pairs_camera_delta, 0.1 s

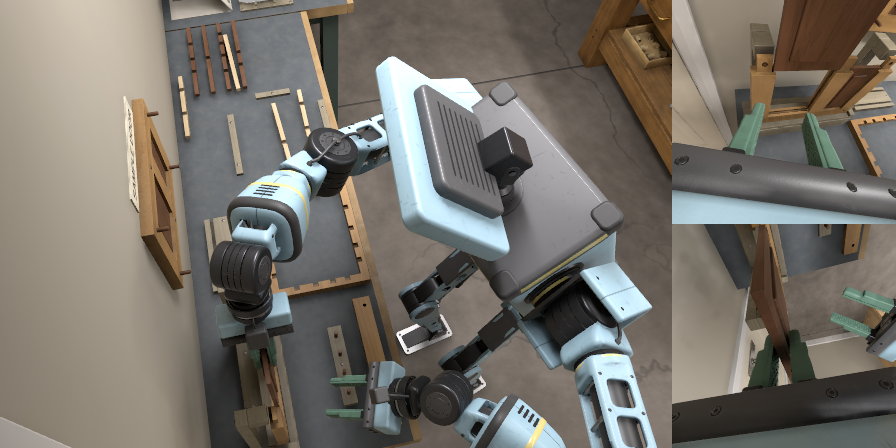R -117 220 1006, 9 76 64, 98 -19 10, 13. L 1 307 1081, -84 15 52, 14 -87 48, 44. Base. Camera 1374, 0 -48 -87

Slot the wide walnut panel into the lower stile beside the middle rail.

R: position x=-4 y=+2 z=+1 rotation rx=+0.1 ry=-0.1 rz=+0.0 grip=-13 | L: position x=+0 y=+0 z=+0 | base forward=+0 left=+0 turn_left=+0.0
